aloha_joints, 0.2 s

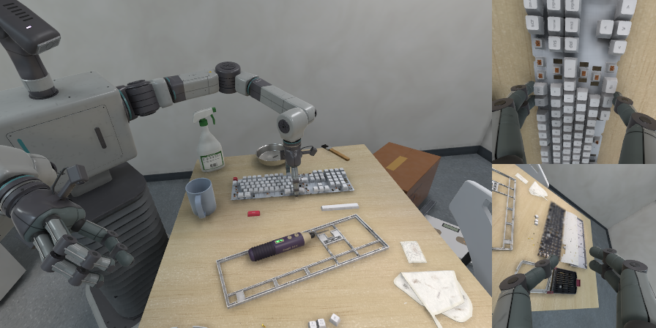R joints 69 29 -48 123 25 -83 86, 689 -67 305, 81 30 -51, 59 -49 64, 46, tips 0 -32 145, 12 31 146, -12 31 146. L joints 111 80 -111 85 -89 76 -40, 545 536 24, 0 3 -100, 71 -71 -2, 110, tips 0 64 146, 12 -63 147, -12 -63 147. Torso joints 147. Camera 1000 -61 581, -65 55 -53, 69 71 -11
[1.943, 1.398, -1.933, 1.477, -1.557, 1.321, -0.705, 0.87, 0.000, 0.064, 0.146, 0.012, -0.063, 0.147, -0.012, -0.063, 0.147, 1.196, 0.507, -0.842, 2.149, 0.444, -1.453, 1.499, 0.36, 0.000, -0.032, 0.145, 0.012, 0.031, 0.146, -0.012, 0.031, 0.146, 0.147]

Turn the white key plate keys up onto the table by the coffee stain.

[1.943, 1.402, -1.933, 1.484, -1.564, 1.313, -0.702, 0.97, 0.000, 0.075, 0.146, 0.012, -0.073, 0.147, -0.012, -0.069, 0.148, 1.197, 0.507, -0.842, 2.149, 0.444, -1.454, 1.499, 0.36, 0.000, -0.031, 0.145, 0.012, 0.031, 0.146, -0.012, 0.031, 0.146, 0.147]
